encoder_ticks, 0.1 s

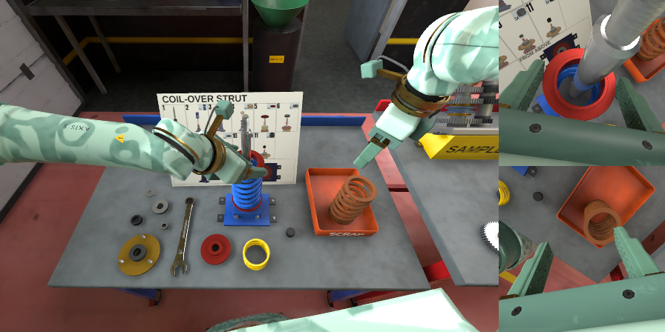R joints 130 71 -122 128 123 -92 41, 394 -302 308, 9 7 -99, 64 -77 0, 70. L joints 97 23 -107 117 57 -53 72, 454 -60 253, 39 -57 -72, -83 -55 -1, 81. Torso joints 315. Base. Head -10 53. Camera 148 -13 643, 59 -11 -80, -17 -98 0
3530,2860,658,3506,3442,1004,2515,70,3152,2308,834,3375,2699,1446,2873,81,315,0,0,2048,1934,2650

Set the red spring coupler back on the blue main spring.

3530,2860,658,3506,3442,1004,2516,70,3151,2331,824,3369,2691,1519,2787,71,315,0,0,2048,1935,2651
